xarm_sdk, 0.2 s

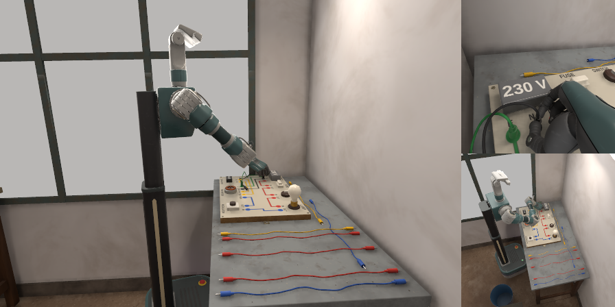R 530 152 844, 35 26 -90, 60 -80 1, 1, tips 21 35 106, 19 57 109, 7 45 63, -10 43 56, -22 42 51. Base. Camera -75 -1246 1323, 27 94 -22, 96 -28 -2
arm.set_servo_cartesian([529.8, 152.3, 844.3, 179.5, -26.0, 37.3])
arm.set_gripper_position(10)
arm.move_thumb(20.6, 34.6, 106.3)
arm.move_index(18.6, 56.8, 108.6)
arm.move_middle(6.7, 44.9, 62.8)
arm.move_ring(-9.9, 42.8, 55.6)
arm.move_little(-22.2, 42.1, 50.5)
base.move(0.0, 0.0, 0.0)

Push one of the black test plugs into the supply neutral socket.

arm.set_servo_cartesian([528.4, 152.5, 838.2, 179.6, -25.7, 37.2])
arm.set_gripper_position(1)
arm.move_thumb(20.6, 57.6, 91.3)
arm.move_index(23.6, 34.8, 91.6)
arm.move_middle(6.8, 44.9, 62.7)
arm.move_ring(-9.9, 43.0, 55.4)
arm.move_little(-21.9, 42.1, 50.5)
base.move(0.0, 0.1, 0.0)
